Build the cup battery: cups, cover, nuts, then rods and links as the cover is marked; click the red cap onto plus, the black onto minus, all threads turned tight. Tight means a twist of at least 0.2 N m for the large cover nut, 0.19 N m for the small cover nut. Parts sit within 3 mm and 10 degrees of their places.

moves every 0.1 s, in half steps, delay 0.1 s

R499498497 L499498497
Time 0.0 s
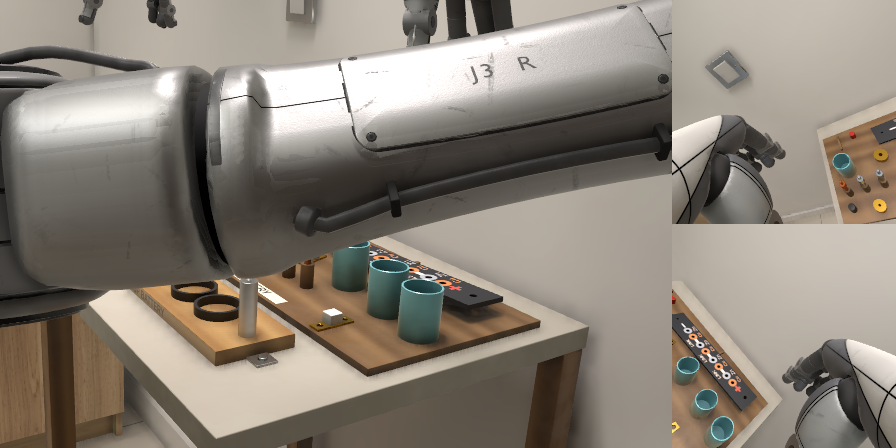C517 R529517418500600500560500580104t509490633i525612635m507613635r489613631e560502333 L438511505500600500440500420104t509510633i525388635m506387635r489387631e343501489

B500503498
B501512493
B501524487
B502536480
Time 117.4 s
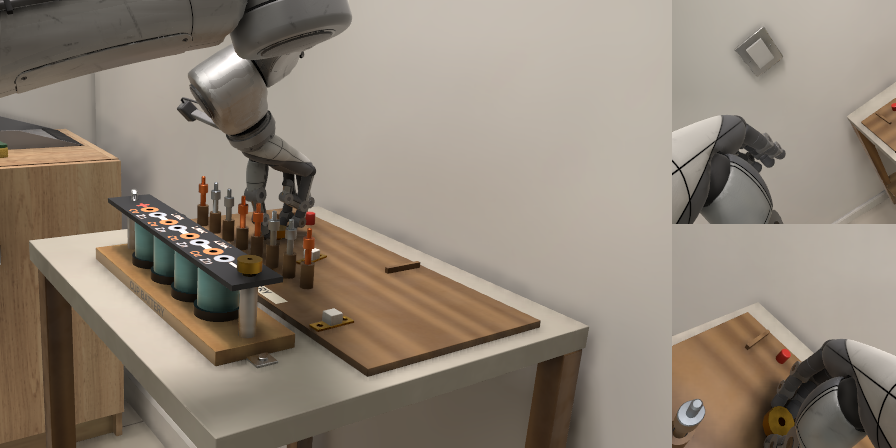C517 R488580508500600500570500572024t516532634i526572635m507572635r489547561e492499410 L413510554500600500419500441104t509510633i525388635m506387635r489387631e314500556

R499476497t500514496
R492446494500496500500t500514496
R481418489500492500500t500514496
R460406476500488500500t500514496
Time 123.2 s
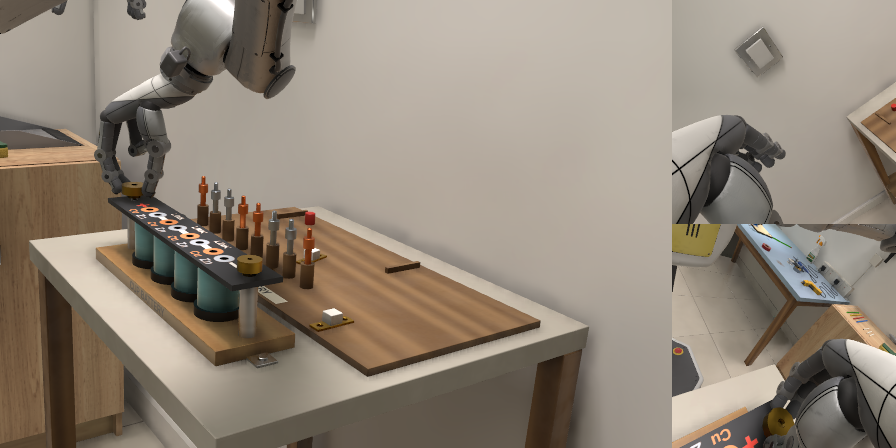C517 R444561483500600499416501555023t515531635i526570635m507571635r489547561e485472396 L413510554500600500419500441104t509510633i525388635m506387635r489387631e314500556

R498498499502610501500t499518495
R498498499503600499500t499518495
R498498499503586499500t499519495
R501498498502552496500t499519495
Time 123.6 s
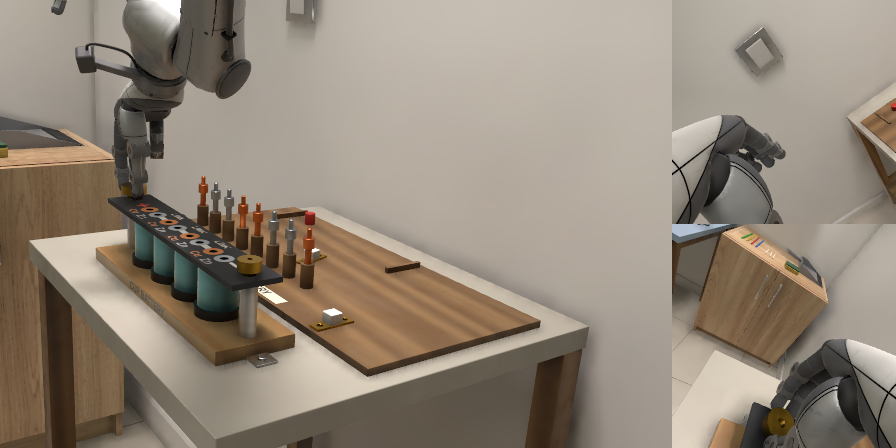C517 R444561483499600499474501597023t515531634i526570635m507571635r489547561e470454396 L413510554500600500419500441104t509510633i525388635m506387635r489387631e314500556

R501498498502522496500t499519494m499493498
R501498498501504498500t499518495
Rt499518495
Rt499518494m500492497
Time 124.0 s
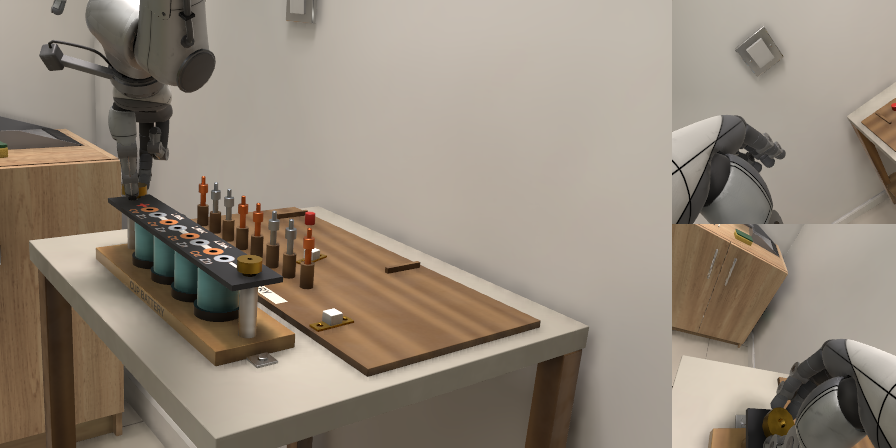C517 R444561483499600500491500600023t515531635i526570635m507571635r489547561e466451397 L413510554500600500419500441104t509510633i525388635m506387635r489387631e314500556

R500498500501496498500t499514496i499496499m500494498
R500500500501482498500t500505499i500499500m500498500
R500500500500464500500t500500501i500501500m500501500
R500500500500432500500t500499500
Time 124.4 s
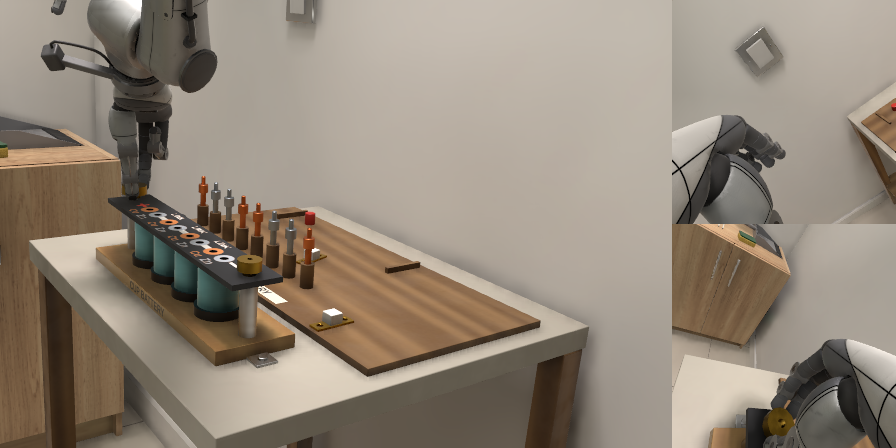C517 R444561483500600500483500599025t515530635i526571635m507572636r489547561e470454396 L413510554500600500419500441104t509510633i525388635m506387635r489387631e314500556

R501502498500402500500i500501500m500501500
R504500497502386501500t500501499i500502500m500502500e582608504
R503498499501384503500t500500499i500504500m500504500
R498498499501384503500t500498500
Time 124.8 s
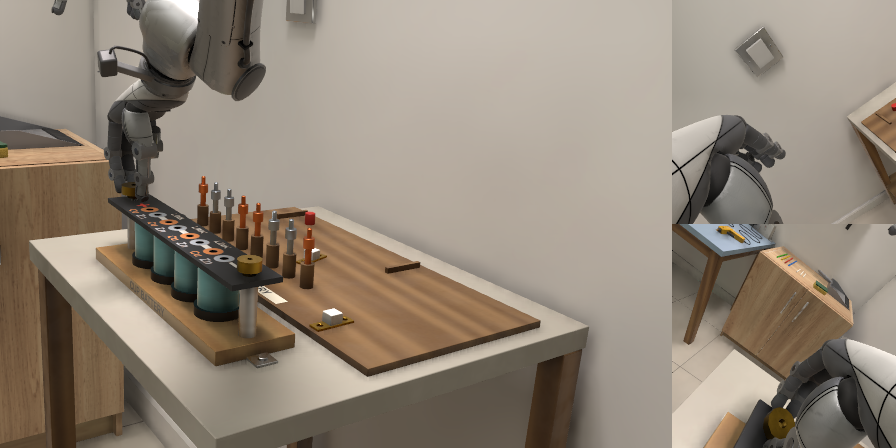C517 R444561483500600499426501567028t515529635i526573635m507574635r489547561e485472397 L413511554500600500419500441104t509510633i525388635m506387635r489387631e314500556

R496498498500384500500m500501500
R497498496500384500500t500499500i500499500
R499498497500384500500t500498500r500499503e475540599
R501498498499384502500t500499500r500499505
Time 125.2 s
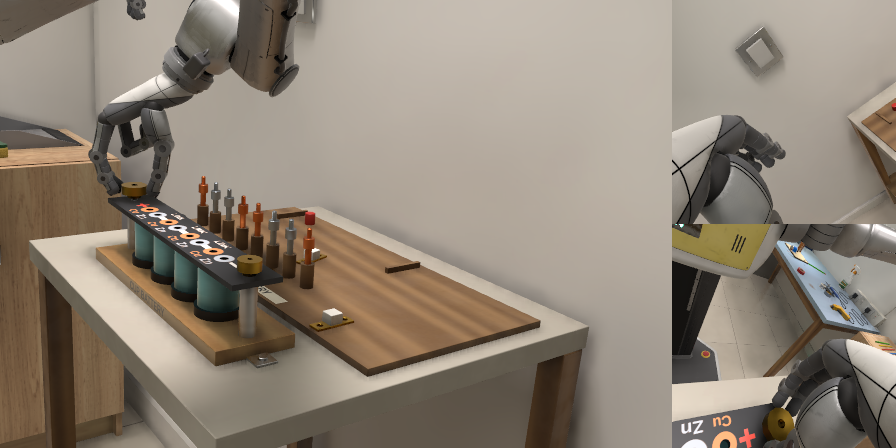C517 R444561483501600500400501494032t515527635i526575635m507575635r489546561e484483412 L413510554500600500419500441104t509510633i525388635m506387635r489387631e314500556

R499498497498384499500i500500501r500499506
R497498496498384499500i500501501r500499506e448514590
R496498498498384499500i500501500r500498505
R497498496498384499500
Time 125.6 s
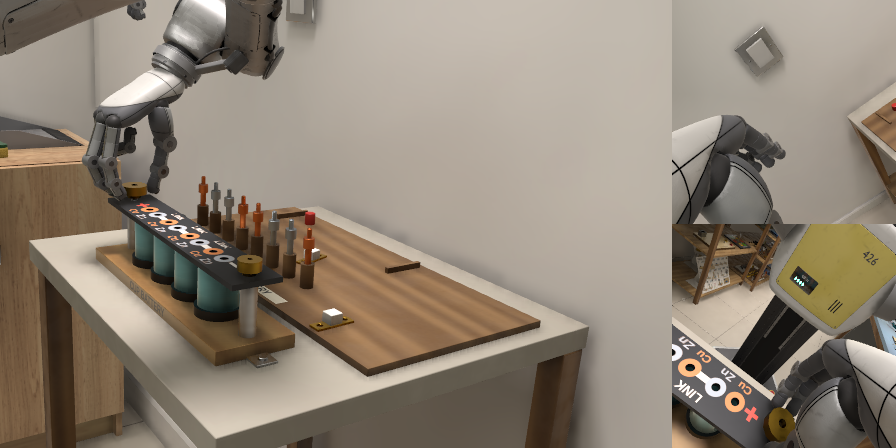C517 R444561483500600500435500424033t514526635i526575636m507575635r489545568e475485429 L413510554500600500419500441104t509510633i525388635m506387635r489387631e314500556

R499498497501384498500r500499502e446488552
R499498497501382498500
R499498497498382499500
R499496497498384499500e465470512
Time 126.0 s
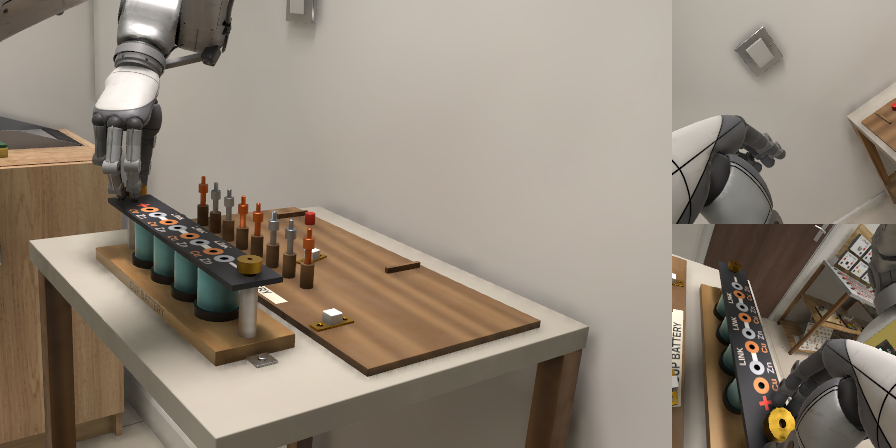C517 R444562483500600501510501401033t514526635i526575635m507575635r489543571e466482436 L413510554500600500419500441104t509510633i525388635m506387635r489387631e314500556

R499496497499384497500
R499496497501384498500
R499498497501384498500
R499496497500386500500e508464464
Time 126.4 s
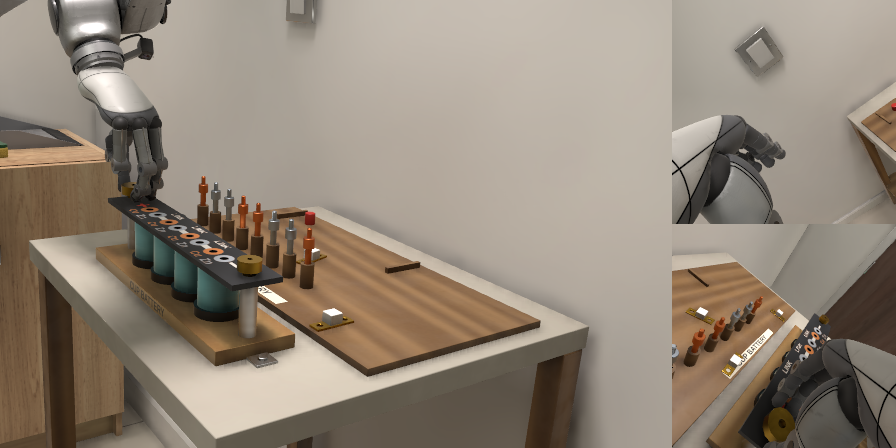C517 R444561483500600501579501439033t514526635i526575635m507575635r489543571e464475433 L413510554500600500419500441104t509510633i525388635m506387635r489387631e315500556

R499496497500386500500
R499496497501386498500
R500498496501384498500
R500498496500386500500e555498418
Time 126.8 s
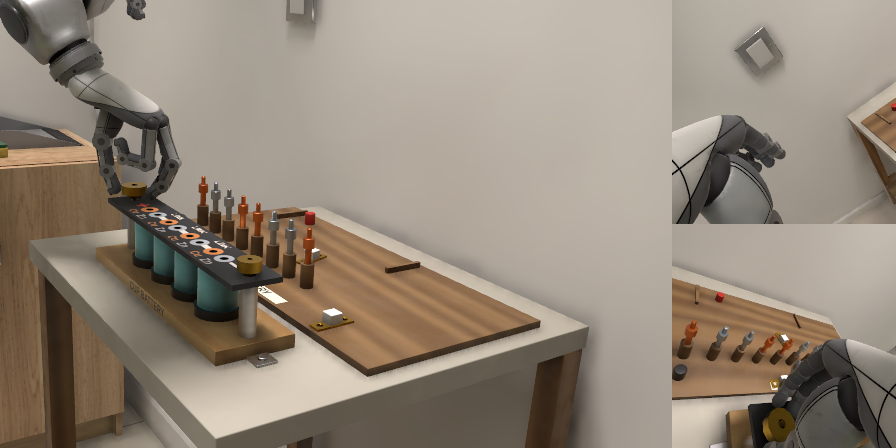C517 R444561484500600500599500515033t514526635i526575635m507575635r489543571e470469421 L413510554500600500419500441104t509510633i525388635m506387635r489387631e314500556

R500498496500388500500t501503500i500499500m500498500
R497498496502398501500t501506500i500496500m500495500
R499496497502414501500t501506500m500495500
R501498498502448501500t501505500i500496500m500495500
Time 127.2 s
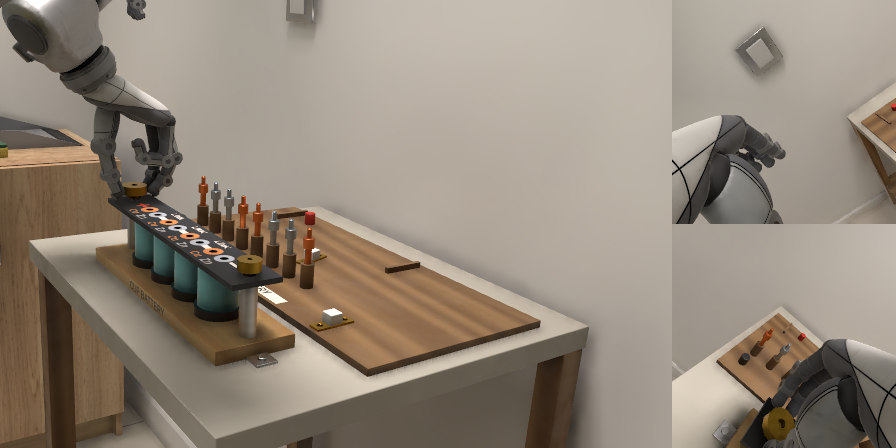C517 R444561483500600500562500578027t515529635i526573635m507572636r489543571e482473404 L413510554500600500419500441104t509510633i525388635m506387635r489387631e314500556

R501498498t500500499i500496500m500500499
R501498498502496501500t501505499i500499500m500498499
Rt501512497i499497499m500495498r500500498
Rt502519495i499495498m500492497r500500497
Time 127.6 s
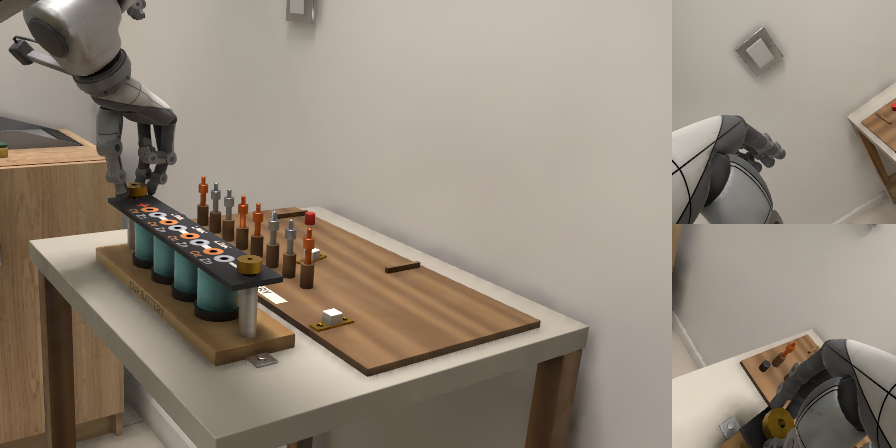C517 R444561483500600500549500587026t515529635i526571635m507571635r489543571e484474401 L413511554500600500419500441104t509510633i525388635m506387635r489387631e314500556

R501498498500506500500t502520494i499493498m500491497r500500497
R501498498500532500500t502519494r500500497e479486530
R501498498500562500500t502519495r500500497
R500498500500588500500t502519495r500500497
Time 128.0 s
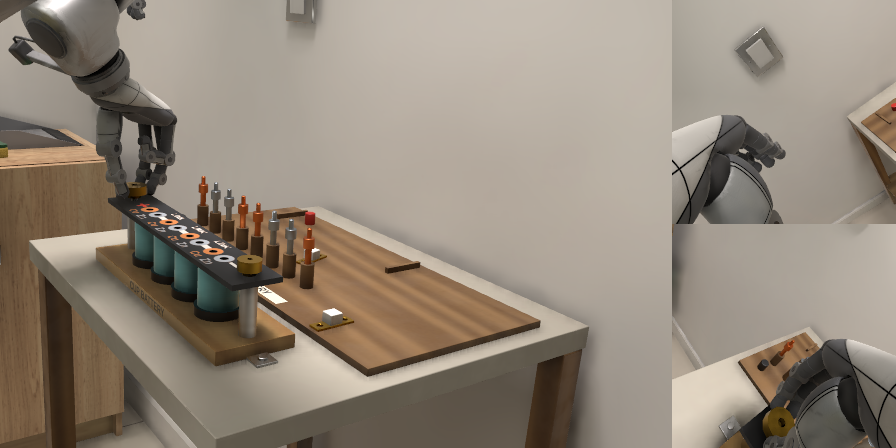C517 R444561483500600500560500580023t515531634i526570635m507571635r489543567e480472407 L413510554500600500419500441104t509510633i525388635m506387635r489387631e314500556

R501498498500604500500t502519495r500501497e438484592
R501498498500612500500t502519494r500501497
R499498497498614499500t502519494m499492497r500501497
R499498497498614499500t502519494
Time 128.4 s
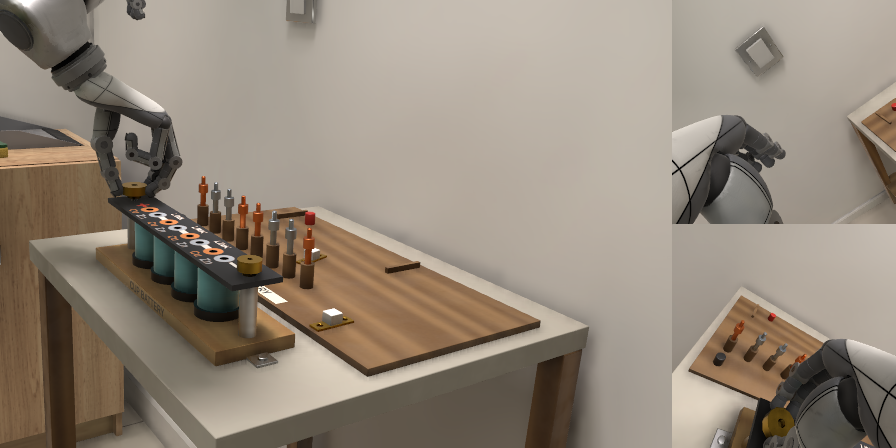C517 R444561483499600501598501520023t515531634i526570635m507570635r489544563e469470423 L413510554500600500419500441104t509510633i525388635m506387635r489387631e315500556

R502498496498612499500t502519494r500501498e460524565
R500498496498612499500t502519494
R500498496498612499500t502519494r500502499
R500498496498612499500t502519494e488528534
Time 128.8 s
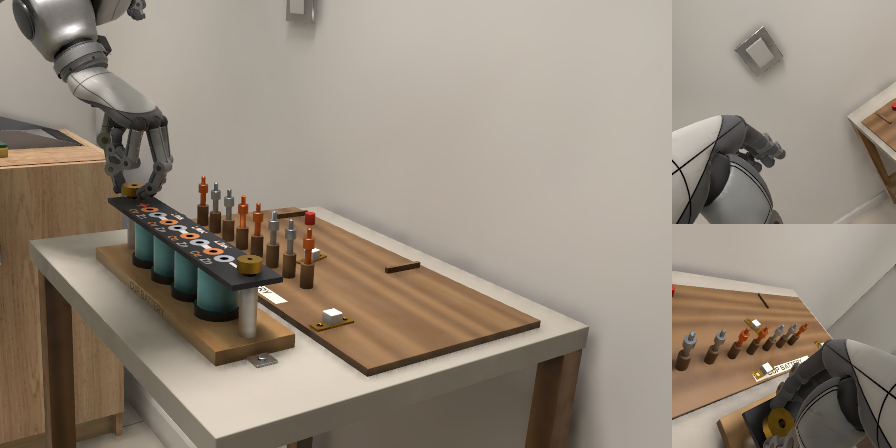C517 R444561484500600500583500445023t515531634i526570635m507570635r489545561e464476434 L413510554500600500419500441104t509510633i525388635m506387635r489387631e315500556

R500498496500612500500t502519495e489518523
R500498496500612500500t502519495
R500498496500612500500t502519495
R500498496500612500500t502519494e535530488
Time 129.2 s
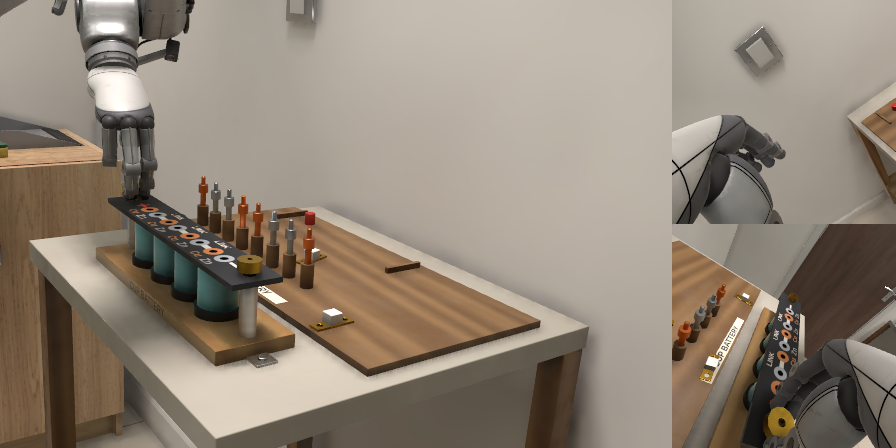C517 R444561484501600500520500402023t515531634i526570635m507570635r489547560e465480436 L413510554500600500419500441104t509510633i525388635m506387635r489387631e315500556

R500498496502610501500t502519494
R498498495502610501500t501519494
R500498496501612503500t501518495
R500498496501612503500t501519495
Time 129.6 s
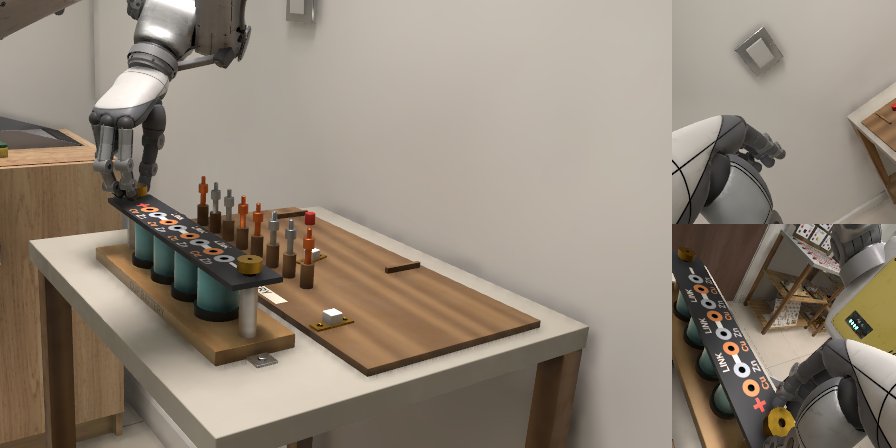C517 R444561483501600500445500416023t515531634i526570635m507570635r489547560e474483428 L413510554500600500419500441104t509510633i525388635m506387635r489387631e314500556

R498496495502612501500t501519494
R497496496502612501500t501519495
R497496496502612501500t501519494
R499496497502612501500t501519494
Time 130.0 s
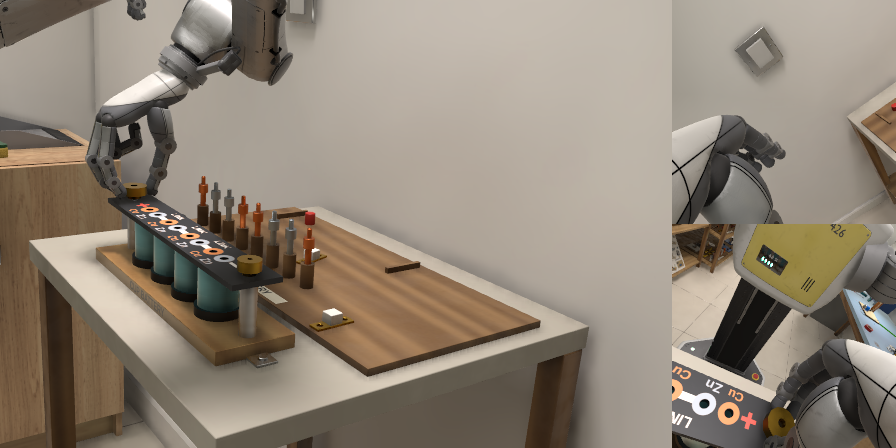C517 R444562483501600499402501480023t515531634i526570635m507571635r489547560e483481412 L413510554500600500419500441104t509510633i525388635m506387635r489387631e314500556

R499496497504612502500t501518494
R499496497504612502500t501518495e502452421
R497496496502612501500t501518495
R496496498503610499500t501518495
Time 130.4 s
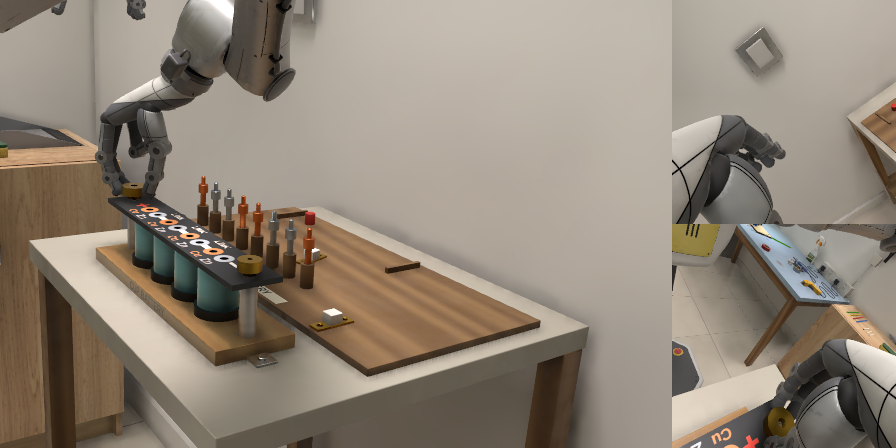C517 R444562483500600499417501555023t515531634i526570635m507571635r489547560e484471397 L413510554500600500419500441104t509510633i525388635m506387635r489387631e314500556

R498496499503608499500t501518495
R499496497503600499500t501519494
R499496497501586498500t501519494
R499496497501552498500t501519494
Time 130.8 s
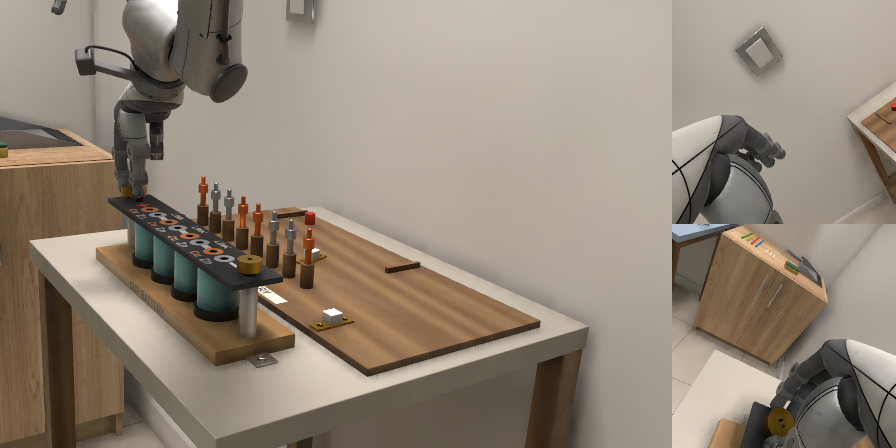C517 R444562483499600499475500597023t515531634i526570635m507571635r489547560e470454396 L413510554500600500419500441104t509510633i525388635m506387635r489387631e314500556

Rt501519495
R501496498501502498500t501519495
Rt501518495
R501496498501496498500t501514496i499495498m500494498
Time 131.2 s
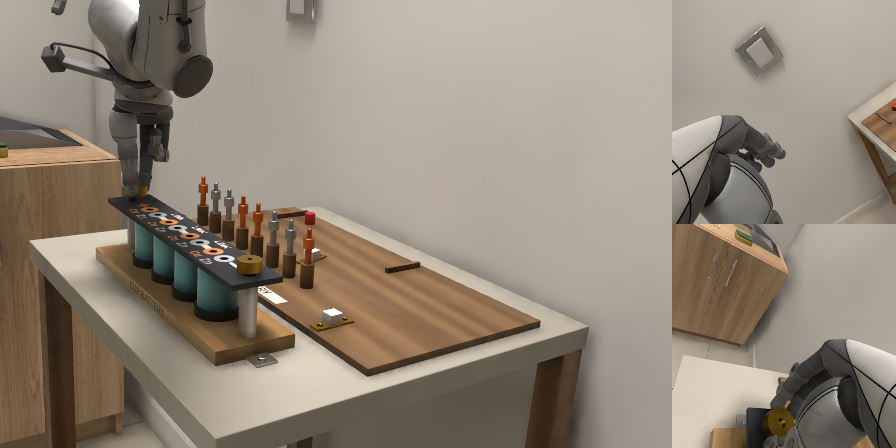C517 R444562483499600500490500600023t515531634i526570635m507571635r489547560e467452397 L413510554500600500419500441104t509510633i525388635m506387635r489387631e314500556

R499498497501484498500t500505499i500498499m500498499
R498498499500464500500t500499500i500501500m500501500
R498498499500430500500
R501500498500402500500m500501500
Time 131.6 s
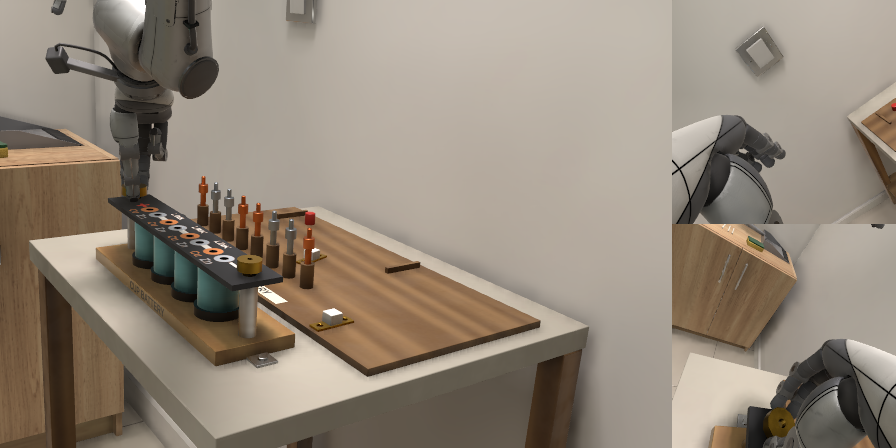C517 R444561483500600500474500597026t515528635i526570635m507572635r489547560e474458395 L413510554500600500419500441104t509510633i525388635m506387635r489387631e314500556

R504500497500388500500t500501499i500502500m500501500
R503500499499384502500t500499499i500504500m500503500
R499500497499382502500t500497500i500503500m500503500e529576560
R497498496499382502500
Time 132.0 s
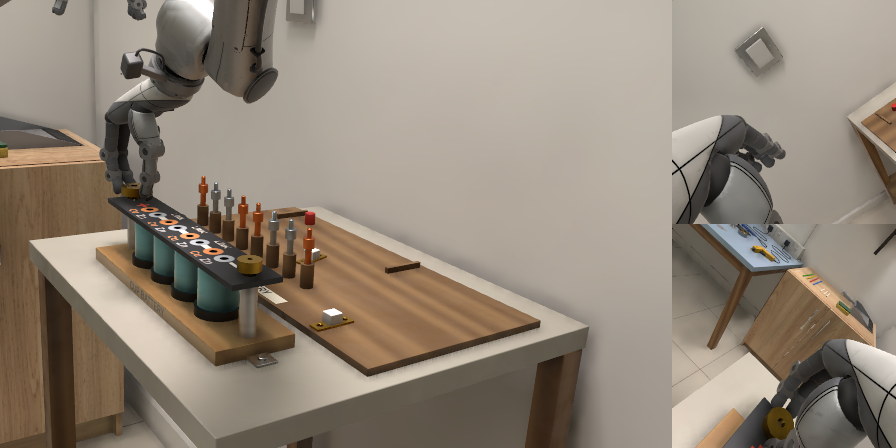C517 R444562484501600499414501551030t515527634i526574635m507574635r489547560e485475400 L413511554500600500419500441104t509510633i525388635m506387635r489387631e314500556

R497498496499384502500r500499503
R499500497500384500500r500499506
R499500497500384500500r500499506e464532598
R497498496498384499500r500499506
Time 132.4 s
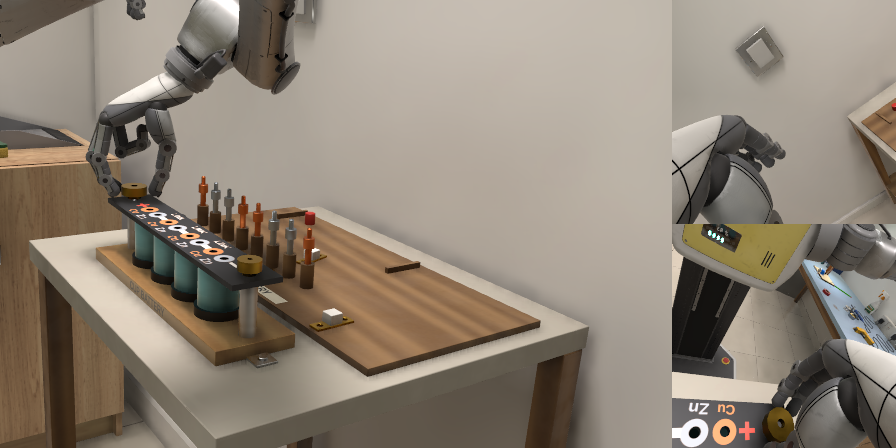C517 R444562483500600501404500473033t514526634i526575635m507575635r489546565e482483417 L413510554500600500419500441104t509510633i525388635m506387635r489387631e314500556

R497498496498384499500r500498505
R497498496498384499500e444508580
R499498497498384499500t500501500r500499502
R497498496499384497500
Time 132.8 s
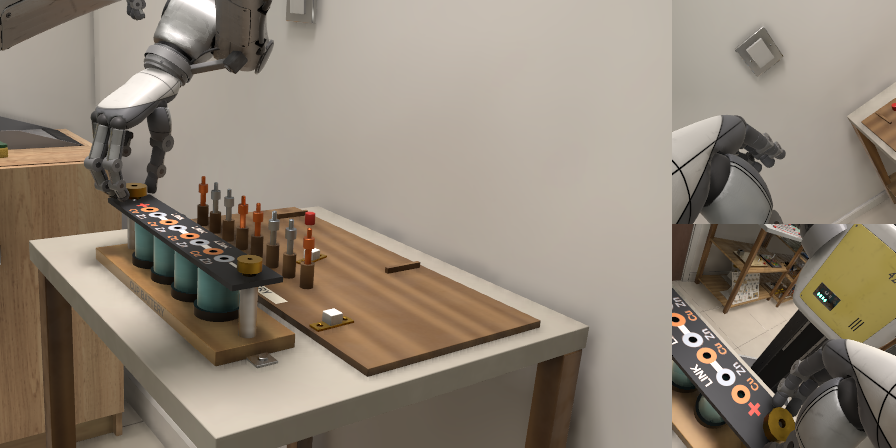C517 R444562483500600501452500412033t514526634i526575635m507575635r489544571e472484432 L413510554500600500419500441104t509510633i525388635m506387635r489387631e314500556

R497498496499384497500e450482540
R499498497499384497500
R499498497499384497500
R500498496499384497500e474464499
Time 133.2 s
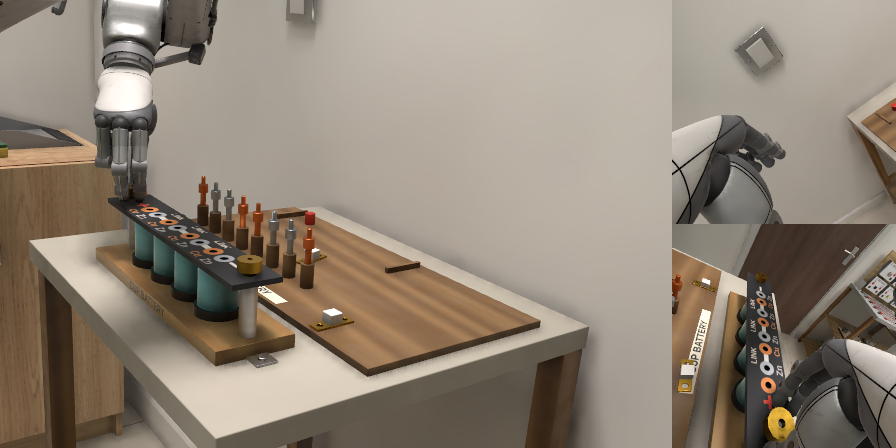C517 R444562484500600501530501405033t515526634i526575635m507575635r489543571e464479436 L413510554500600500419500441104t509510633i525388635m506387635r489387631e315500556

R500496496499384497500
R499496497498384499500
R499498497498384499500
R499498497501386498500e521470452
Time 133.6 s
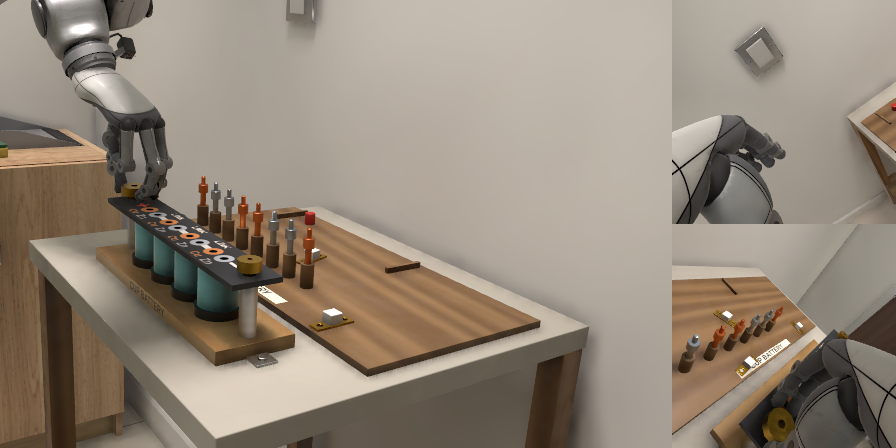C517 R444562484499600500590501456033t515526634i526575635m507575635r489543571e464472431 L413510554500600500419500441104t509510633i525388635m506387635r489387631e315500556

R499498497501386498500
R500496496500386500500
R500498496500386500500e558498417
R500498496502388501500t500502500i500499500m500498500
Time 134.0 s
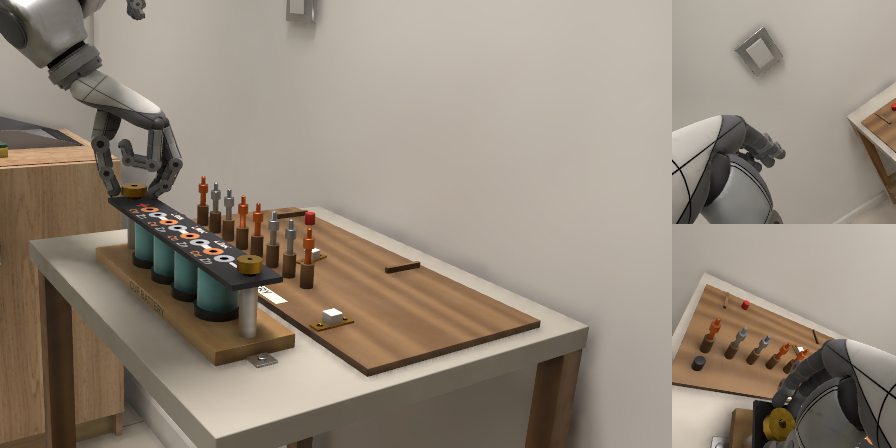C517 R444562483500600499594500535033t515526634i526575635m507575635r489543571e472468417 L413510554500600500419500441104t509510633i525388635m506387635r489387631e315500556

R499498497502398501500t501505500i500496500m500495500
R500498496502414501500t501505500m500495500
R502498496502448501500t501505500i500496500m500495500e534518452
Rt500500499i500496501m500499500
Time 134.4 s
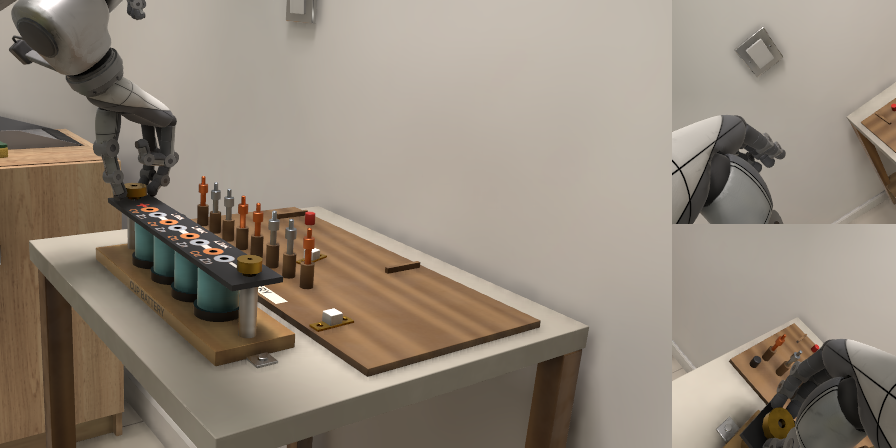C517 R444562483500600500552500585026t515529635i526571635m507572636r489543571e483472402 L413510554500600500419500441104t509510633i525388635m506387635r489387631e314500556

Rt500504499i499499500m500498499
Rt501512497i499497499m500496498r500500498
R499498497502506501500t502518495i499494497m500493497r500500497
R499498497500532500500t502520494m500492497r500500497
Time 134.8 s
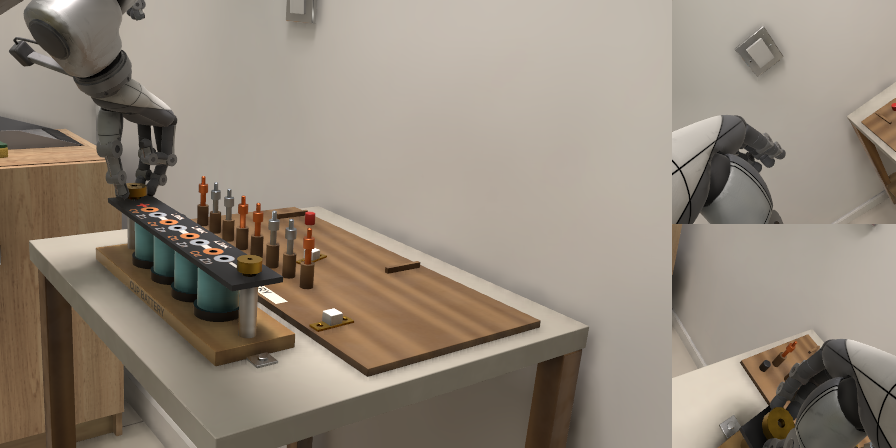C517 R444562483500600500549500587025t515529634i526570635m507570635r489543570e483472402 L413511554500600500419500441104t509510633i525388635m506387635r489387631e314500556

R498498499500562500500t502519495i499493498r500500497
R498498499500588500500t501518495r500500497e447480579
R500498500500602500500t502518495r500500497
R501498498498610499500t502518495m499492497r500500497
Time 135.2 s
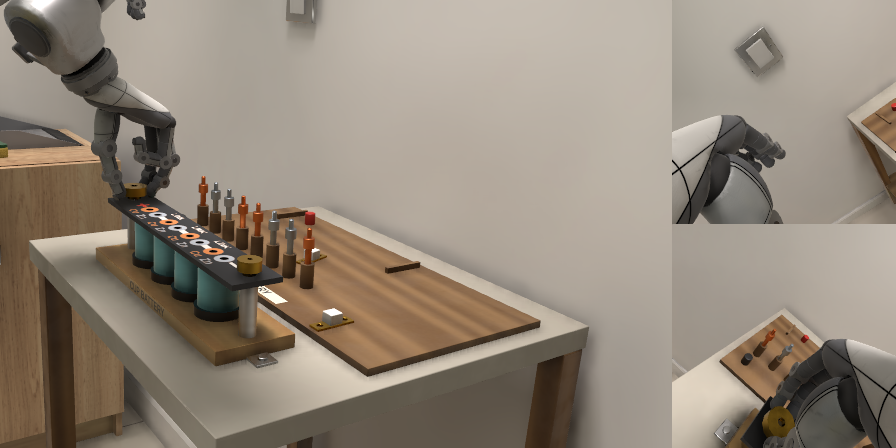C517 R444562483499600501583500556024t515530634i526570635m507570635r489543566e473469415 L413510554500600500419500441104t509510633i525388635m506387635r489387631e314500556

R501498498498612499500t502518495r500501497e444506584
R501498498498614499500t502518495r500501497
R501498498499614497500t502518495
R502498496499612497500t502518495r500501498
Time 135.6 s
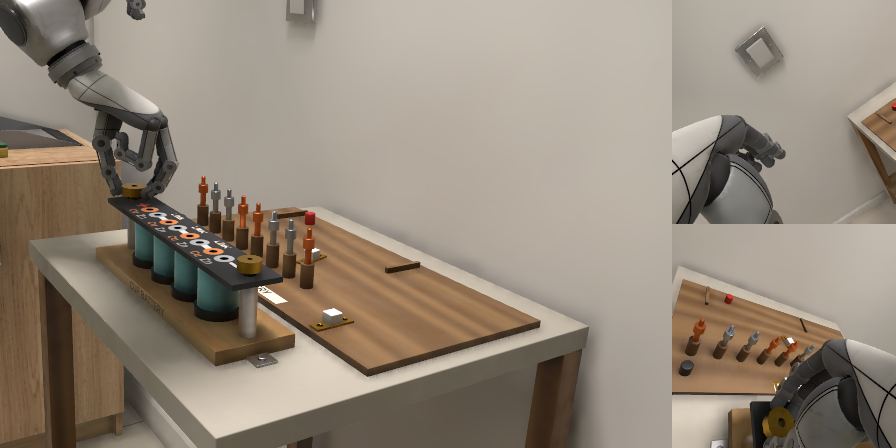C517 R444562483499600500598501481024t515530634i526570635m506570635r489544562e464471430 L413510554500600500419500441104t509510633i525388635m506387635r489387631e315500556

R502498496500612500500t501518495
R502498496500612500500t501518495r500502499e497538530
R502498496500612500500t501518495
R500498496500612500500t501518495
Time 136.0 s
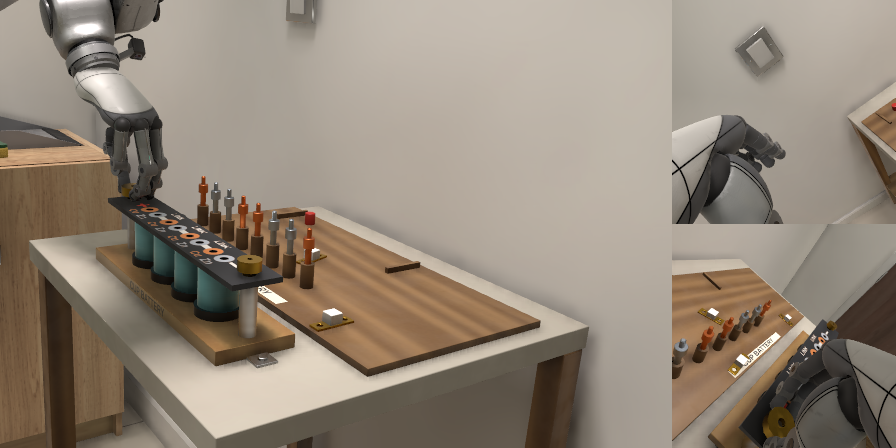C517 R444562484501600500556500417024t515530634i526570635m506570635r489546560e463478436 L413511554500600500419500441104t509510633i525388635m506387635r489387631e315500556

R500498496499612502500t501518495
R500496496499612502500t501518495e536530486
R500498496499612502500t501518495
R500498496502612501500t501518495
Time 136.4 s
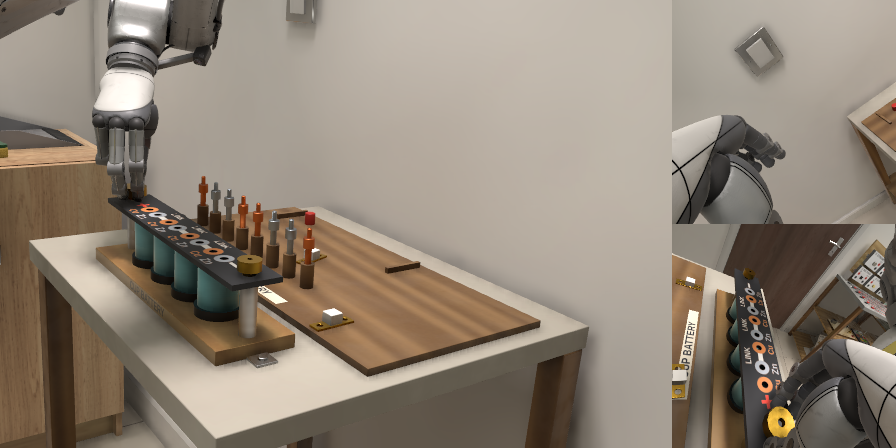C517 R444562484501600500482500402024t515530634i526570635m506570635r489547560e470484434 L413511554500600500419500441104t509510633i525388635m506387635r489387631e315500556

R500496496502612501500t501518495
R500496496501614503500t501518495e551502436
R500496496501614503500t501518495
R500496496502612501500t501518495
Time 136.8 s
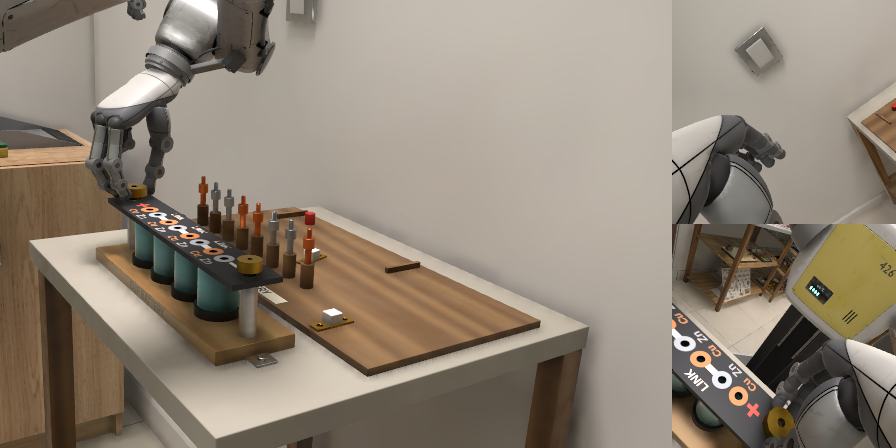C517 R444562484501600499418500443024t515530634i526570635m506570635r489547560e480484421 L413511554500600500419500441104t509510633i525388635m506387635r489387631e314500556

R500496496502612501500t501518495
R498496495501612503500t501518495e528470409
R497496496503614504500t501518495
R499496497502614501500t501518495
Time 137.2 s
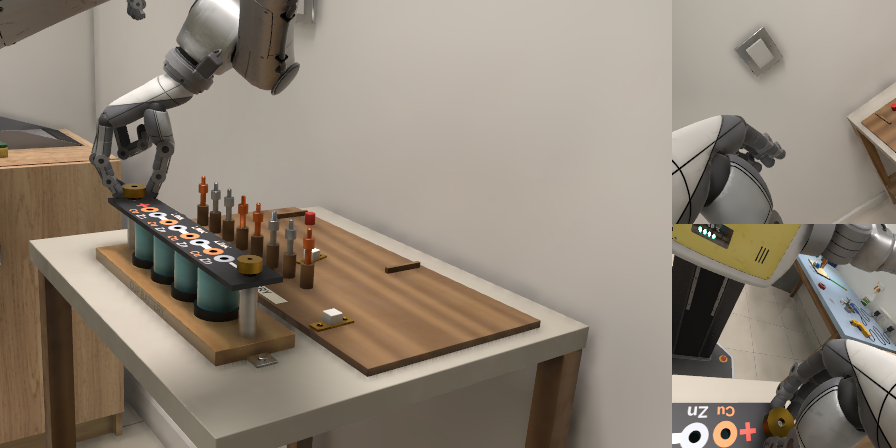C517 R444562483501600499402501518024t515530634i526570635m506570635r489547560e486478403 L413510554500600500419500441104t509510633i525388635m506387635r489387631e314500556

R499496497502612501500t501518495m500493498
R499496497503612499500t501518495
R497496496503612499500t501518495
R497496496503602499500t501518495
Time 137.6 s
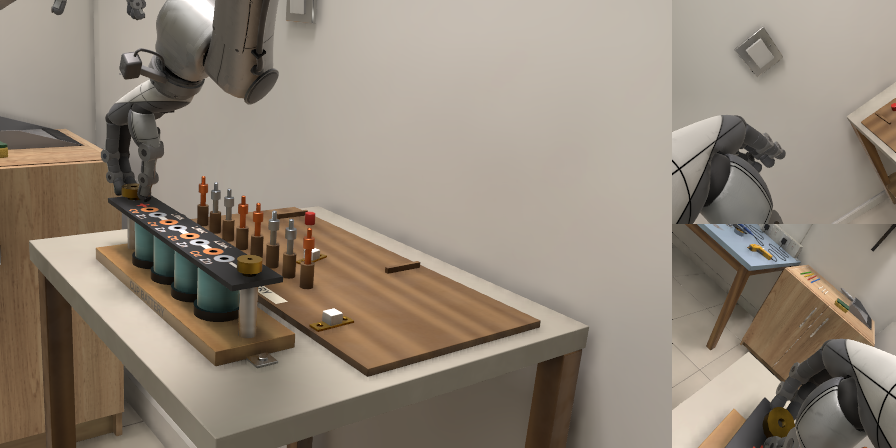C517 R444562483500600499443501582024t515530634i526570635m507570635r489547560e478463394 L413510554500600500419500441104t509510633i525388635m506387635r489387631e314500556

R499496497503586499500t501518495m500492497
R501496498503554499500t500518495
Rt500518495
Rt500518495
